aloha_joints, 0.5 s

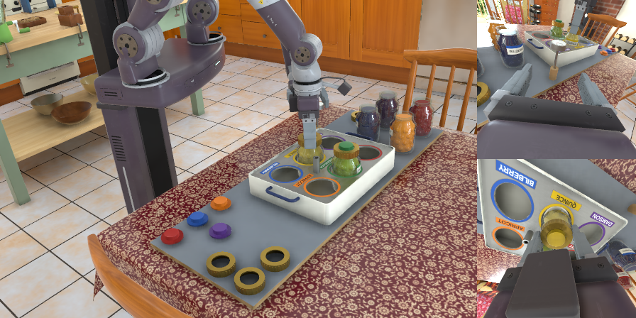R joints -1 38 22 82 0 36 166, 513 -179 125, 2 0 -100, -27 96 -1, 58. L joints 23 37 83 50 -88 -80 -170, 435 111 91, 45 -88 -16, -89 -45 0, 91. Torso joints 708. Base. Camera 796 -1200 660, -38 79 -48, 92 38 -10
[0.407, 0.641, 1.450, 0.874, -1.535, -1.398, -2.965, 0.96, -0.023, 0.668, 0.388, 1.431, -0.003, 0.632, 2.897, 0.62, 0.708, 0.000, 0.000, 0.000]

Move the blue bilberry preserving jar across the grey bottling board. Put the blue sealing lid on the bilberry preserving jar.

[0.407, 0.643, 1.449, 0.873, -1.535, -1.398, -2.964, 0.96, -0.023, 0.671, 0.390, 1.430, -0.006, 0.629, 2.900, 0.77, 0.708, 0.000, 0.000, 0.000]
